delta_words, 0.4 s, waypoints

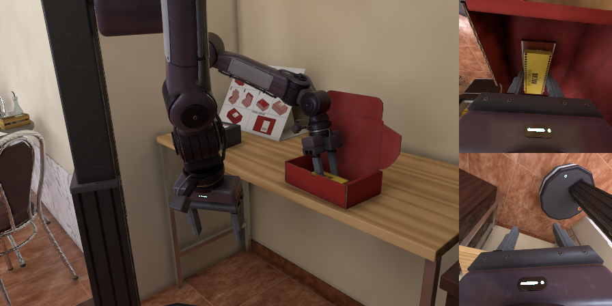R -44 382 645, 9 97 25, -95 0 32, 72. L 254 443 1018, 14 97 -21, 83 0 56, 44. Base. Camera 481, -2 33 94, 100 6 0

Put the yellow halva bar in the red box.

R right 1 down 1 near 1 tipaway 0 L down 8 near 1 tipaway 0 open 13 B500500500
